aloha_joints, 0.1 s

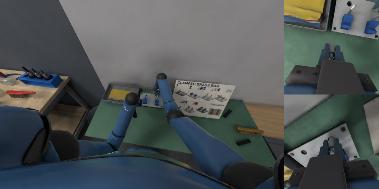R joints -16 40 57 0 -96 34, 638 -56 890, 0 1 -100, -31 -95 -1, 17. L joints -20 2 128 -8 -109 17, 459 105 973, 37 0 -93, 0 -100 0, 17. Torso joints 705. Base. Head 9 54. Camera 103 11 1621, 57 9 -81, 15 -99 0
[-0.355, 0.027, 2.233, -0.131, -1.898, 0.288, 0.18, -0.277, 0.690, 0.998, 0.004, -1.684, 0.588, 0.18, 0.705, 0.000, 0.000, 0.000, 0.150, 0.950]

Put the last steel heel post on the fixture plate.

[-0.355, 0.026, 2.234, -0.132, -1.898, 0.288, 0.00, -0.276, 0.693, 0.982, 0.005, -1.672, 0.587, 0.00, 0.705, 0.000, 0.000, 0.000, 0.150, 0.950]
